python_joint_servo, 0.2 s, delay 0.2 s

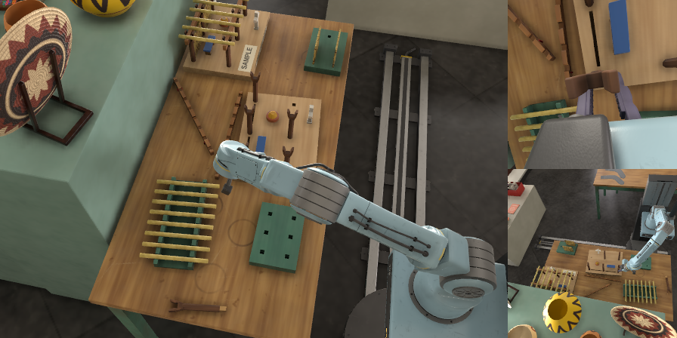R joints -2 57 -32 82 -21 40 69, 648 -281 102, 4 -57 -82, -100 -8 0, 26. Torso joints 508. Base. Camera 453 476 1294, 10 -52 -85, -98 -19 0
arm.servo_j([-0.033, 0.991, -0.566, 1.425, -0.372, 0.697, 1.207])
arm.gripper.move(0.026)
torso.move(0.508)
base.move(0.000, 0.000, 0.000)

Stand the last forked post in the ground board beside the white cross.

arm.servo_j([-0.069, 0.924, -0.582, 1.433, -0.392, 0.771, 1.171])
